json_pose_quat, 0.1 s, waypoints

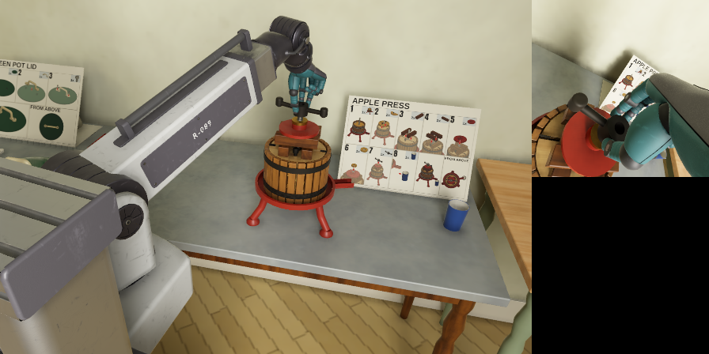R 636 -159 358, 1 -2 -100, 99 -17 1, 29, tips 16 20 122, 24 64 123, 6 65 123, -8 29 64, -17 31 56. Base. Camera -342 -429 771, 79 29 -53, 36 -93 3
{"arm": {"position": [0.636, -0.159, 0.358], "rotation": [0.010, 0.763, 0.646, -0.005], "gripper": 0.029, "thumb": [0.016, 0.020, 0.122], "index": [0.024, 0.064, 0.123], "middle": [0.006, 0.065, 0.123], "ring": [-0.008, 0.029, 0.064], "little": [-0.017, 0.031, 0.056]}, "base": [0.000, 0.000, 0.000]}

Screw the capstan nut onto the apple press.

{"arm": {"position": [0.636, -0.159, 0.356], "rotation": [0.011, 0.914, 0.405, -0.006], "gripper": 0.014, "thumb": [0.019, 0.048, 0.112], "index": [0.022, 0.048, 0.118], "middle": [0.005, 0.051, 0.117], "ring": [-0.008, 0.028, 0.063]}}
